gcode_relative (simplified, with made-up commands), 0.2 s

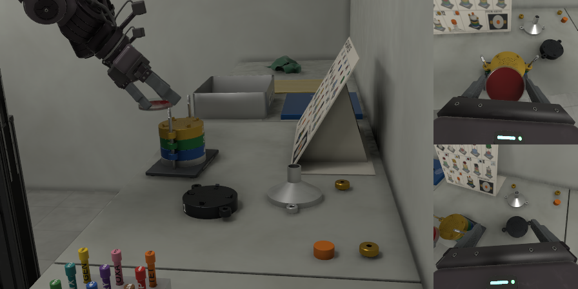R 377 -339 237, 69 12 -71, 17 -98 0, 110. L 339 -66 165, 60 -28 -75, -43 -90 -1, 88. Base. Camera 402 -1350 438, 6 95 -30, 100 -8 -5

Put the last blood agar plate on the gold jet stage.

T2 G91 G1 X-1.4 Y-8.9 Z0.6 A-0.1 B-0.1 C-1.2 S85.5
